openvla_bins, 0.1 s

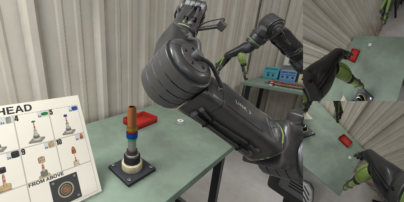R 331 -108 758, -4 95 30, -82 -21 53, 96, tips 15 -12 123, 21 106 124, 4 106 125, -13 107 122, -28 104 102. L 105 -92 660, -5 95 32, 13 32 -94, 96, tips 15 12 123, 21 -106 124, 4 -106 125, -13 -107 122, -28 -104 102. Base. Camera 429, 3 -95 -30

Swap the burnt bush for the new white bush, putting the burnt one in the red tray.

128 128 128 128 128 128 255 128 128 128 128 128 128 128 128 128 128 128 128 128 128 128 128 128 128 128 128 128 255 128 128 128 128 128 128 128 128 128 128 128 128 128 128 128 130 145 132
